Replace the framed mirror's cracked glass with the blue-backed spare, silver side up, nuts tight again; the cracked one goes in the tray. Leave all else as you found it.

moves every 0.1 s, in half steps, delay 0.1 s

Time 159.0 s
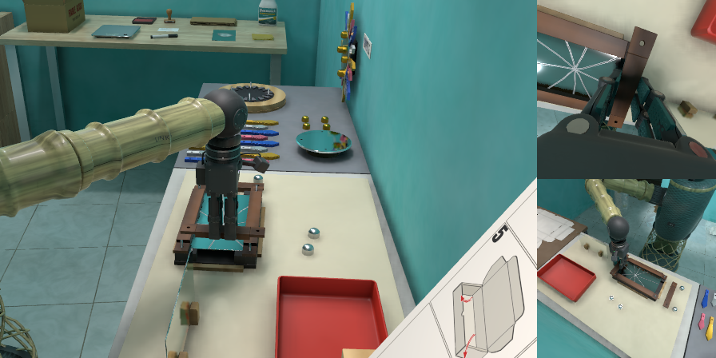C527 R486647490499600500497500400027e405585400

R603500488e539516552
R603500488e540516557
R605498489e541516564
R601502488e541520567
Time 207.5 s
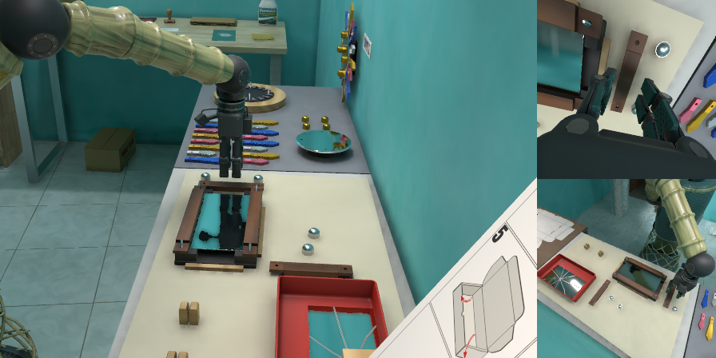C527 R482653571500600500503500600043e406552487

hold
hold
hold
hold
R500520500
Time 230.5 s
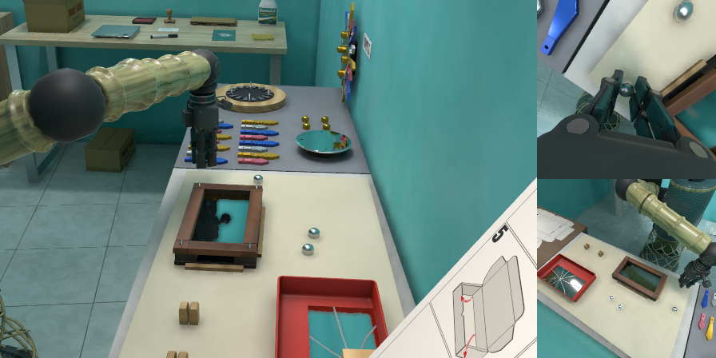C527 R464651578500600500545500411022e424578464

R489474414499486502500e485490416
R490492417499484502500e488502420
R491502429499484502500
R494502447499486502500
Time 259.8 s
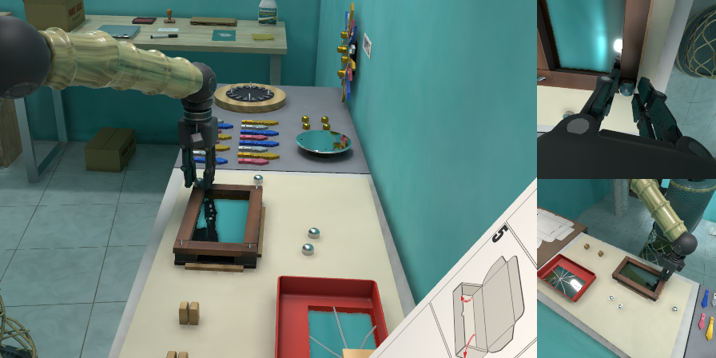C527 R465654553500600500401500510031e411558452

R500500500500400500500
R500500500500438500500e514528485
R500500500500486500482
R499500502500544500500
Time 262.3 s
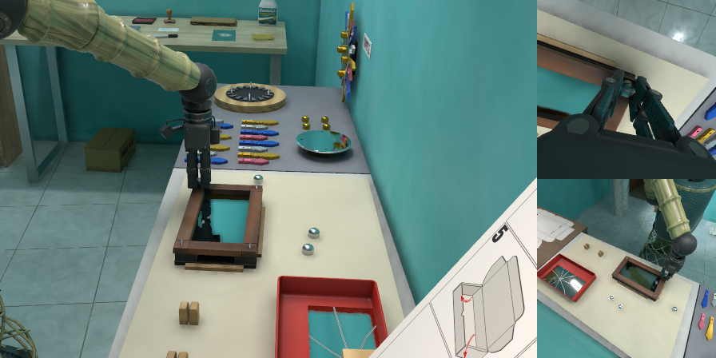C527 R465654553500600500497500600021e397540470

hold
hold
hold
R500498500500498500500
R500486500500470500500
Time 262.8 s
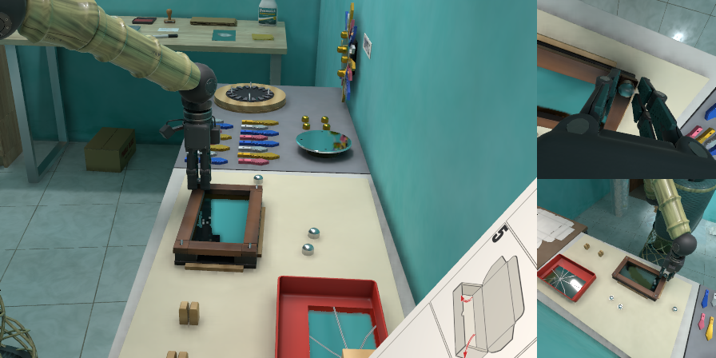C527 R465654553500600500497500600032e397540470

R499470502500434500500
R500452500500414500500e519522449
R500444500500410500500e520524447
R514460511500410500500e530534467
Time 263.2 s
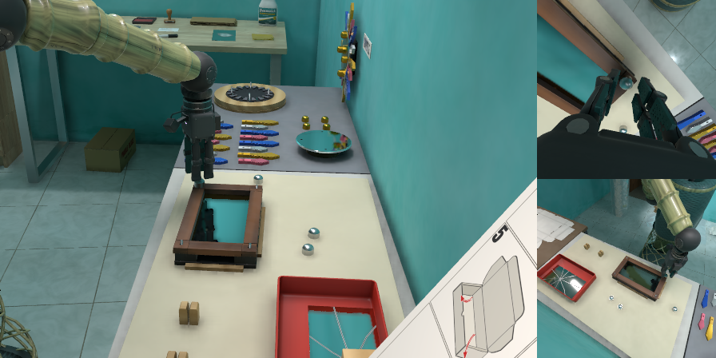C527 R465646553500600500449500586032e399543463

R533484527498410499500e544550494
R553502544498412499500e554564519
R567504555500412500503e559572538
R573502561500412500500e557574553
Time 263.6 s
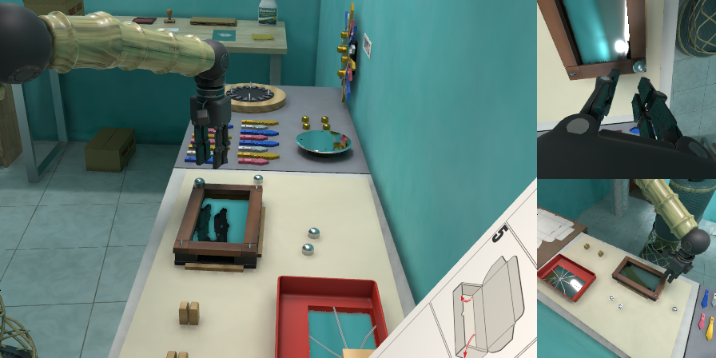C527 R471642559500600500409500542032e408553460

R575502565500410500500e551574562
R574506563501410498500e546574567
R572512562499412497500e539574575
R564536553499412497500e534576567
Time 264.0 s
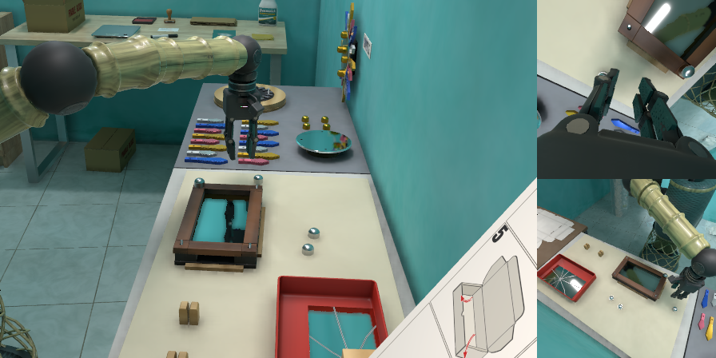C527 R490643573499600500406499467035e420570473

R550560542499414497500e531574549
R528550524501442498500
R508522510501476498500
hold
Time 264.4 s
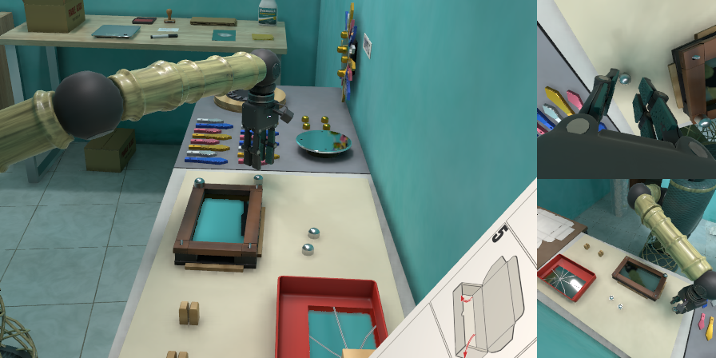C527 R499652581499600500434499425035e426585485

hold
hold
hold
hold
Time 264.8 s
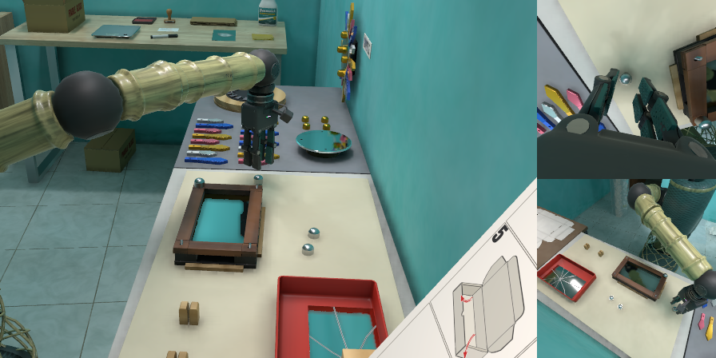C527 R499652581500600500435500424035e426585485

R501520503500456500500
R504542505500418500500
R503550502500440500500e515538495
R500540500e510526495
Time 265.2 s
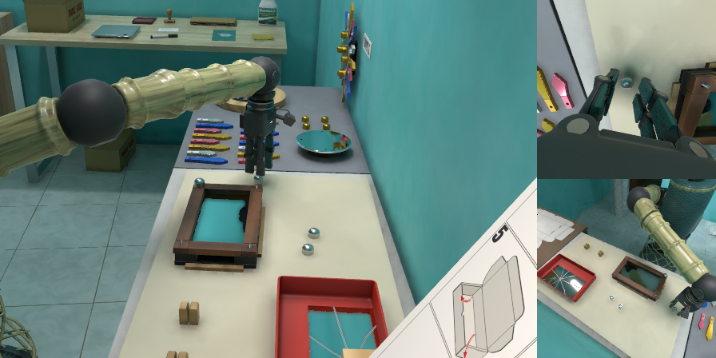C527 R499657582500600500461500408035e428588485

R498528499
R500518500500500500480
R500510500
hold
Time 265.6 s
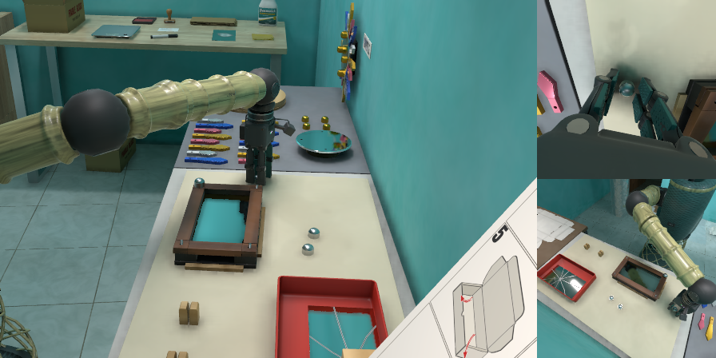C527 R499664582500600500469500405029e429592484

hold
hold
hold
R500474500500482500500
R499448495500462500500
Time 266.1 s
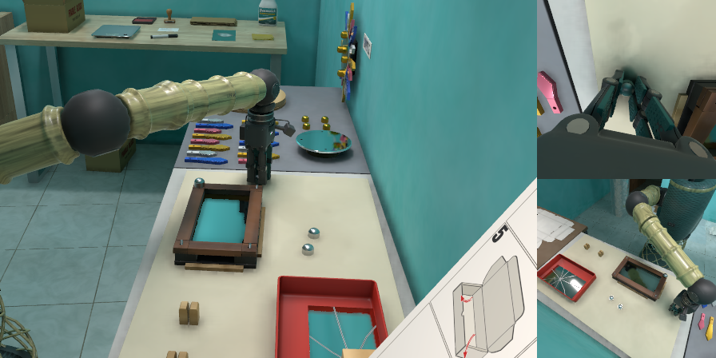C527 R499664582500600500471500404020e429593484

R494432471498456499500e492474467
R490428443500456500500e493470438
R486436407500454500500e491468403
R481452388500454500500e489474383
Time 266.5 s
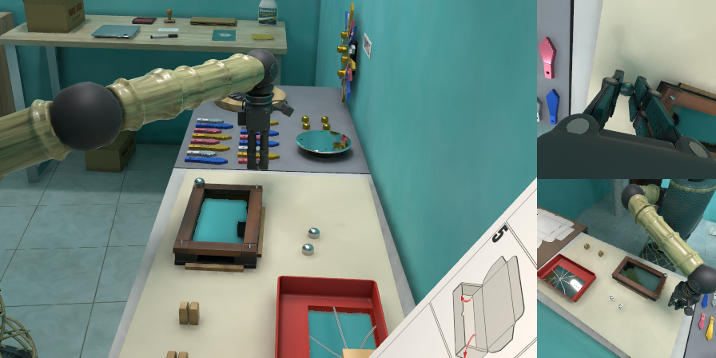C527 R498649573501600500505500400020e428587477

R484474399499456502500e490488398
R489492426498460503500e492500428
R494502464499474502500
R497502489
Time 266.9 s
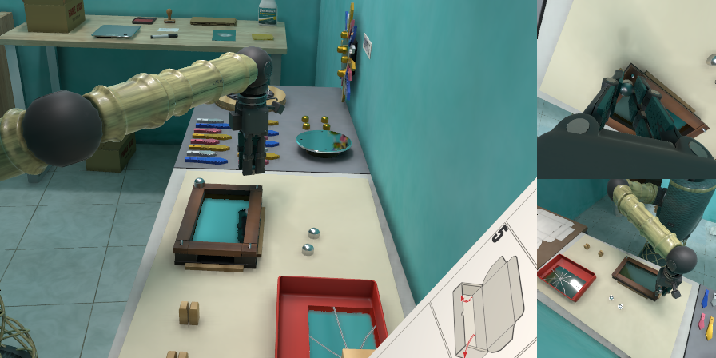C527 R495644554501600500533500406020e426584455

hold
hold
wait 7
R501500503
hold
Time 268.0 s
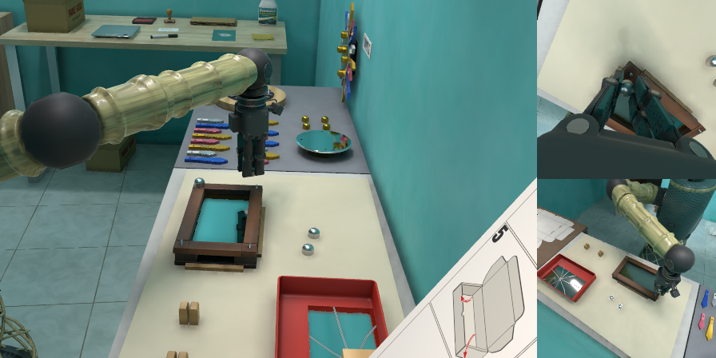C527 R495644553500600500537500407020e425584453

hold
hold
R504498500500496500500
R513500501500492500500
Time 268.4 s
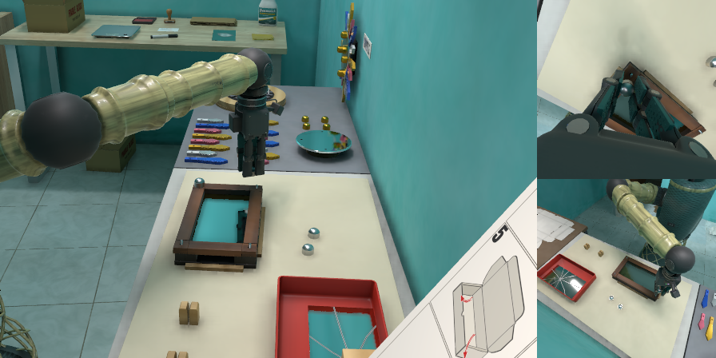C527 R495644553500600500537500407020e426584454

R516510500500490500500
R516520500500492500500
R509524501
R503520499500498500500
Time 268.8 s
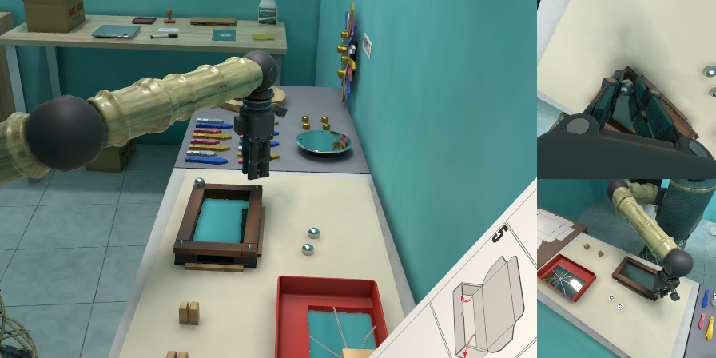C527 R498647553500600500543500410020e427586455

R500514500
R500510500
R500510500
R500510500
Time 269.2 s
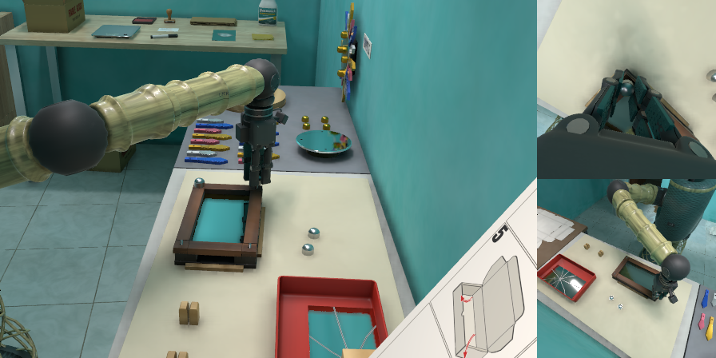C527 R498651553500600500543500410020e427588455

hold
hold
R500506500
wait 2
R500504500
hold
R499504497
R498504499
R497504501
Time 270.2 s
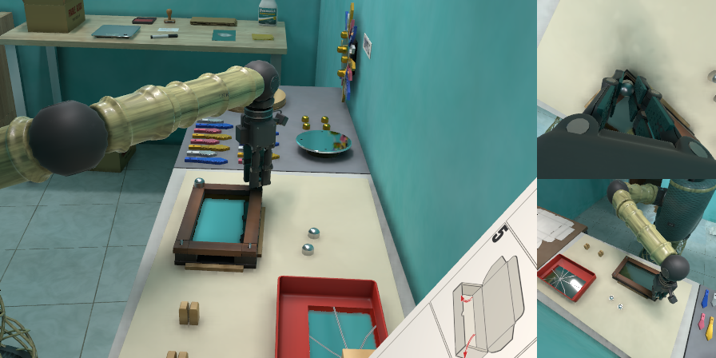C527 R498651553500600501543500410020e427588455

R501502503
hold
R502502501
R500504500
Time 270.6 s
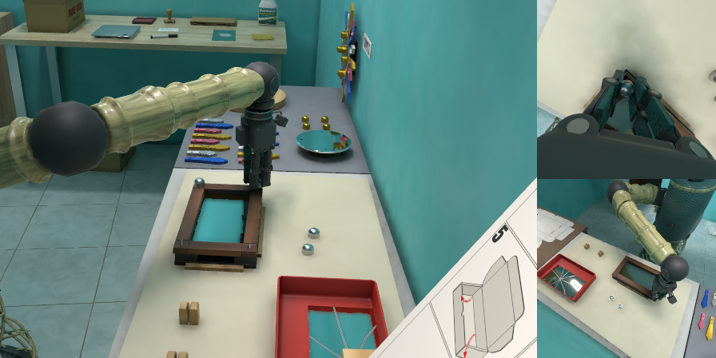C527 R498652553500600500543500410020e427588455

R500504500498500499500
R500504500
hold
R499504502
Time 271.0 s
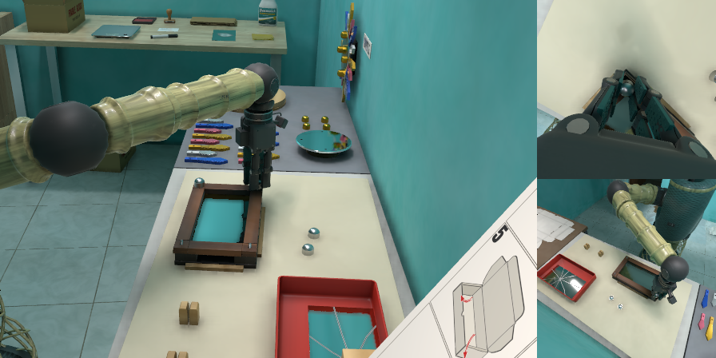C527 R498653553500600500543500410020e427588455

R499506502
R500506500499500502500
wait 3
R500504500
R500500500
hold
hold
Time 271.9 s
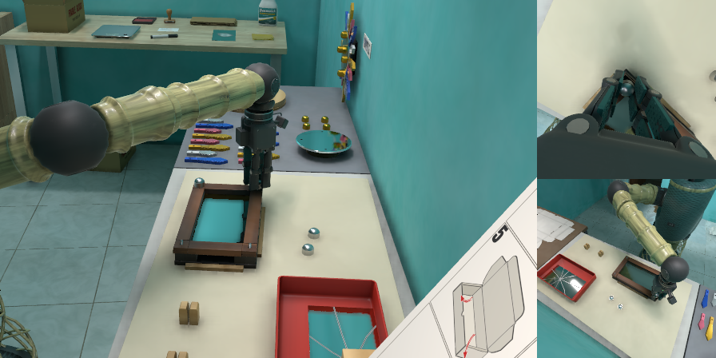C527 R498653553499600499543500410020e427588456

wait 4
R500500500500508500507
R500500500500544500500e488466512
R500500500500584500500
R500500500498602499500
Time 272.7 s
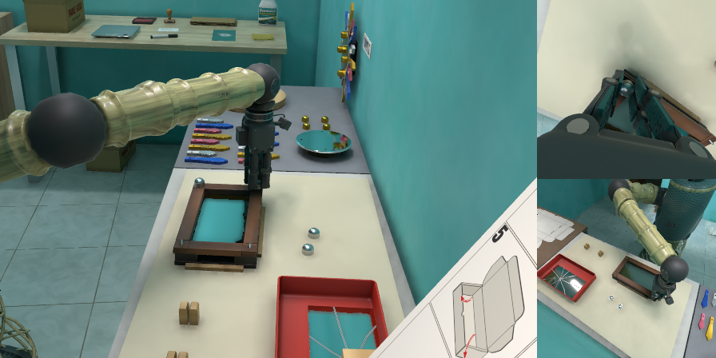C527 R498653553499600500521500402020e426585457

R500500500498604499500
R500500500499604497500e485468517
R500500500498604499500
R500500500500604500500
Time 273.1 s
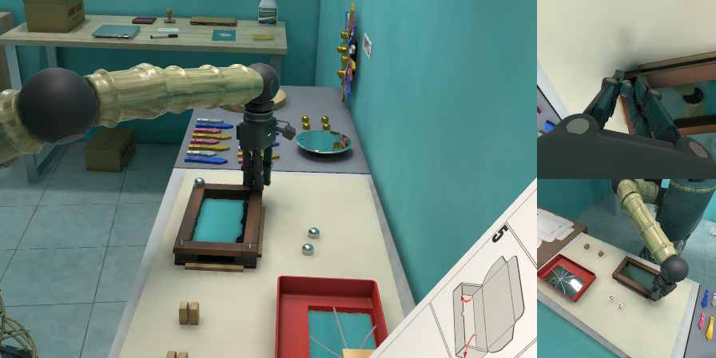C527 R498653553500600500445499417020e423577460

R500500500498606499500e485468521
R500500500498610499500
R500500500498610499500
R499500502498610499500e482468529
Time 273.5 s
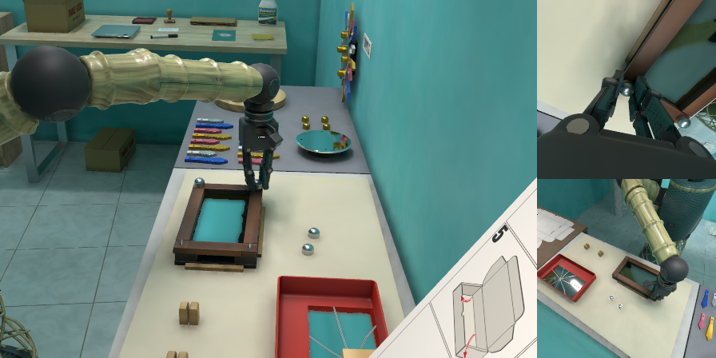C527 R498653553499600500404499474020e420570465

R499500502498608499500
R500498500500608500500
R500498500498608499500e479470534
R499498502498610499500
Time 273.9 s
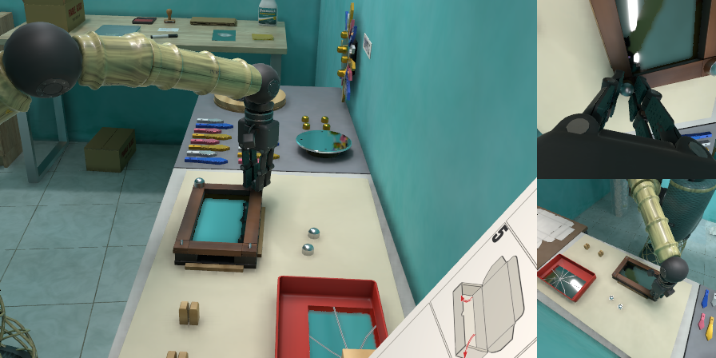C527 R498653553499600500416499554020e415562472

R499498502499610497500
R499498502499610497500
R499498502498610499500e475474545
R499498502500602500500
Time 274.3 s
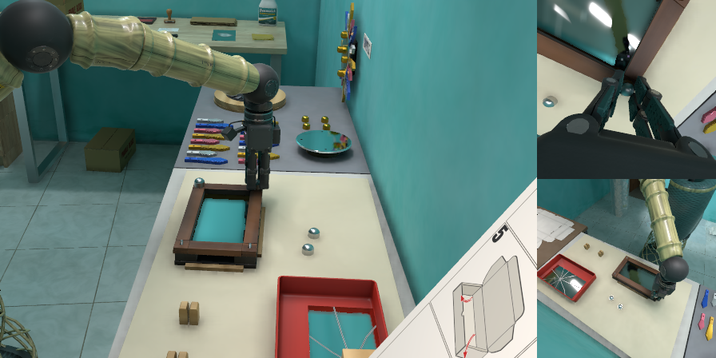C527 R498653553500600499494501600020e410555481

R500498500501594498500e484484530
R499498502498592499500
R499498502500598500500e479484543
R499498502501604498500
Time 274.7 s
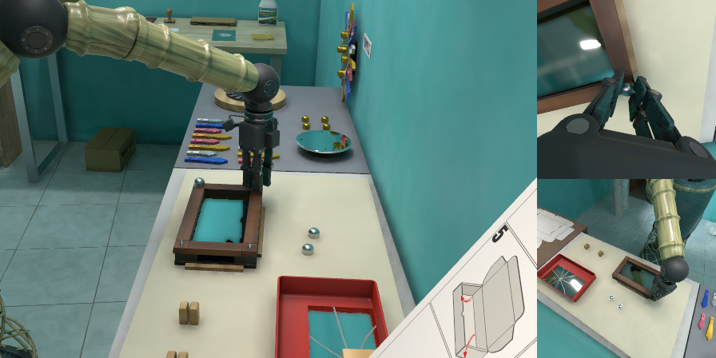C527 R498653553499600499563501578020e406552489

R499498502499608497500
R499498502498608499500e474490559
R501498503498598499500
R499498502500590500500e482496541
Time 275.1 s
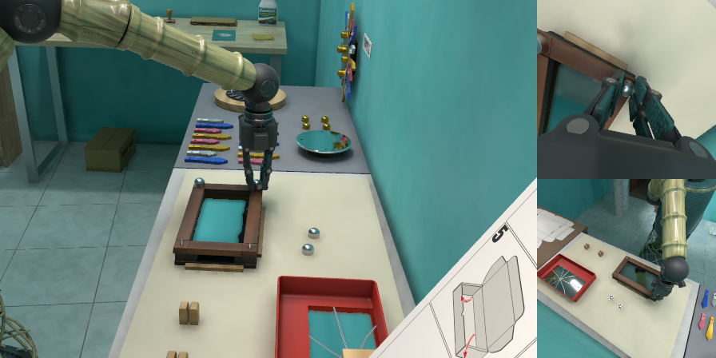C527 R498653553499600499600501508020e400548501

R499498502500562500500
R499498502500524500500e498500503
hold
hold
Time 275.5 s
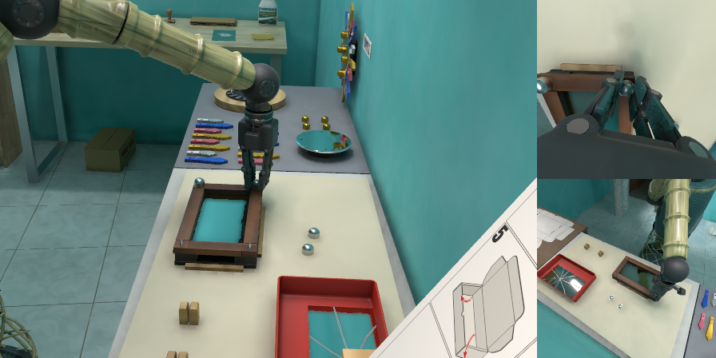C527 R498653553499600499596500471020e397548507

R499498502500452500511
R499498502500406500500
R500500500502390501500e529510436
R501500498502390501500
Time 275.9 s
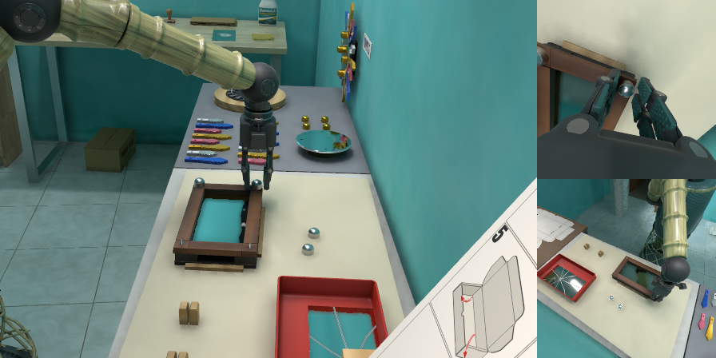C527 R498653553500600499600500506031e399548502

R501500498500390500500
R499500502499390502500e531520441
R499500502499390502500
R501502498502390501500
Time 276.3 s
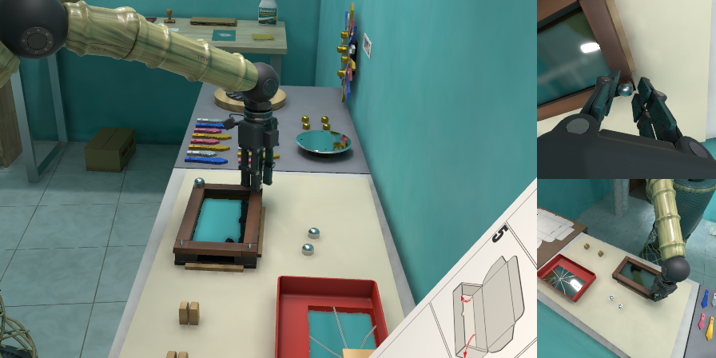C527 R498653553500600499554501584031e406552489

R500500500502392501500e527528448
R500498500500392500500
R500500500499392502500e526532457
R499500502499390502500
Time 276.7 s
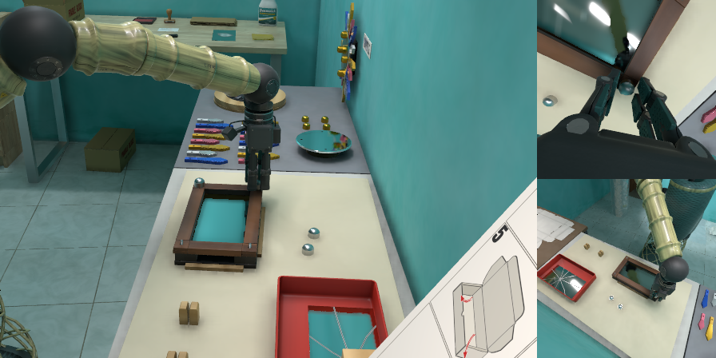C527 R498653553500600499473501596031e412557478

R500502500500390500500
R500500500500392500500e520534463
R498500499499392502500
R501500498499392502500
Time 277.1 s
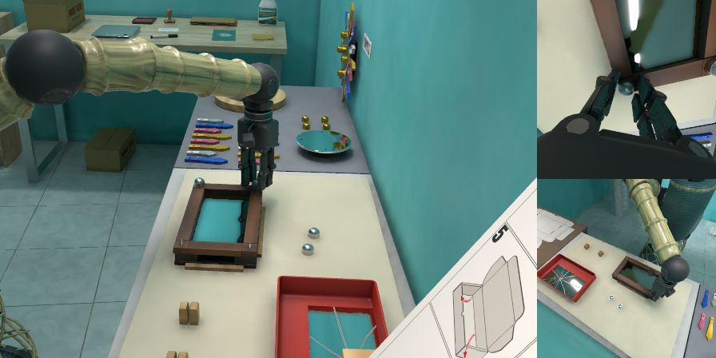C527 R498653553500600499410500544031e417565470

R499500502502392501500e519534472
R499500502502390501500
R501502498500392500500e517534475
R499500502500394500500
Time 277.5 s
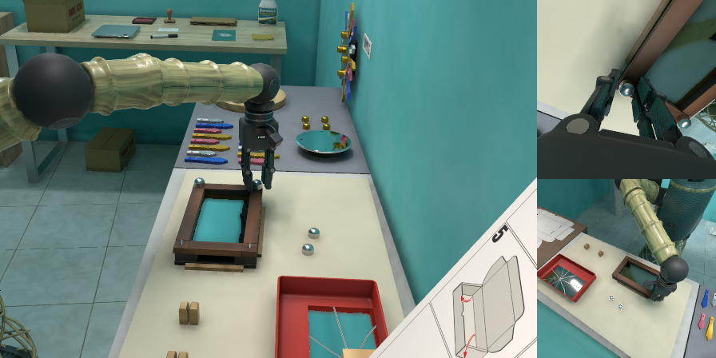C527 R499653553500600499407499463031e421572464

R499500502500398500500e516532482
R500500500499398502500
R500502500499396502500e513530487
R499500502500394500500
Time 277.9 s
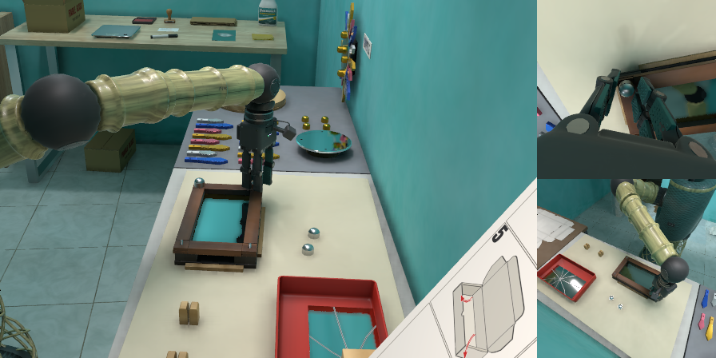C527 R498653553499600499461499408031e424579460

R500500500500396500500e510528487
R498500499500398500500
R500500500500424500500
R500498500499466502486
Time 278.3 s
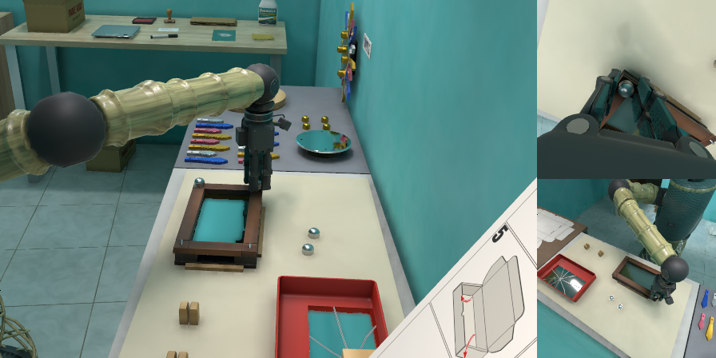C527 R498653553500600499536499407031e426585457

R499500502500520500500e502502501
R499502502500570500500e487468513
R500502500500598500500
R500502500500606500500
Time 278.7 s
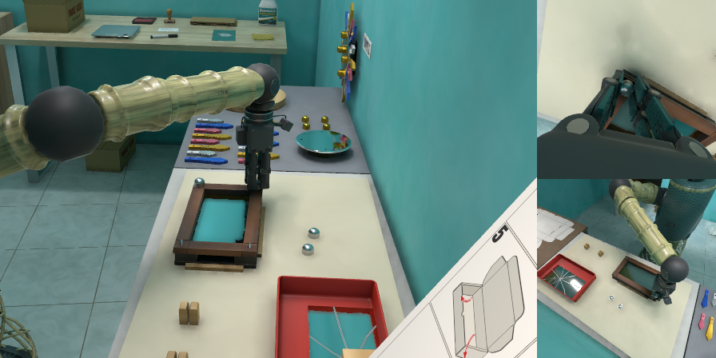C527 R498653553499600499511499401020e426583458

R500500500501606498500
R500500500498604499500
R500500500498606499500e485468521
R500500500498608499500
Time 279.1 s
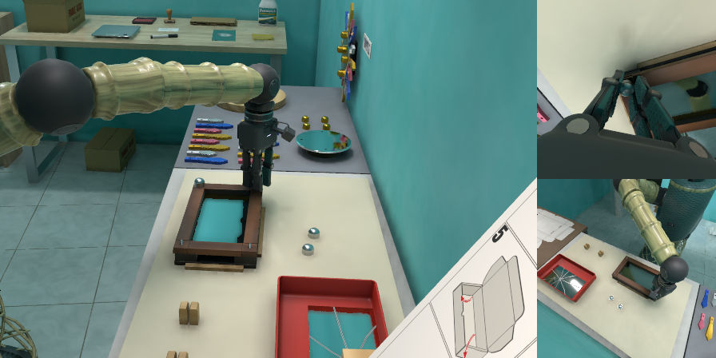C527 R498653553499600499435499424020e422574462

R500500500500608500500
R499500502498608499500e482468526
R499500502498610499500
R500500500500610500500
